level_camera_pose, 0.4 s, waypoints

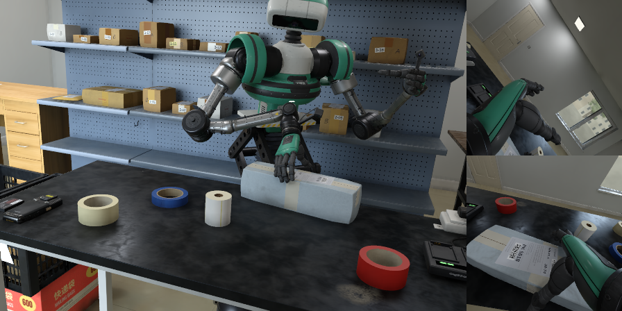R 236 397 1177, 37 90 -21, -50 0 -87, 96, tips 15 -37 106, 21 130 107, 4 130 108, -13 131 104, -30 123 86. L 495 70 1224, -93 -13 -35, -36 8 93, 96, tips 15 12 123, 21 -106 124, 4 -106 125, -13 -107 122, -28 -104 102. Camera 1244, 2 28 96, 100 -5 0
R559599544537590479450500413096t500500500i500500500m500500500r500500500l500500500 L624518556407487465464508593096t500500500i500500500m500500500r500500500l500500500

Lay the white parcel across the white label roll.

R559601544537590479450500413096t500502502i500498502m500498502r500498502l501498502 L624517556
